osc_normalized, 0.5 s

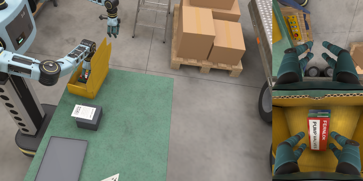R 414 60 56, -2 -10 -99, 12 99 -10, 65, tips 19 -40 131, 19 41 131, -19 41 131, -19 -41 131. L 491 385 142, 5 -5 -100, 7 100 -5, 23, tips 19 20 131, 19 -19 131, -19 -19 131, -19 20 131. Base. Camera 789 -852 1135, -6 62 -78, 99 16 6

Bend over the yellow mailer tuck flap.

[0.004, -0.003, 0.322, 0.000, 0.000, 0.000, -0.16, 0.000, 0.000, 0.000, 0.000, 0.000, 0.000, 0.000, 0.000, 0.000, 0.000, 0.000, 0.000, 0.000, 0.000, 0.000, 0.000, 0.000, 0.000, 0.59, 0.000, 0.000, 0.000, 0.000, 0.000, 0.000, 0.000, 0.000, 0.000, 0.000, 0.000, 0.000, 0.000, 0.000, 0.000]
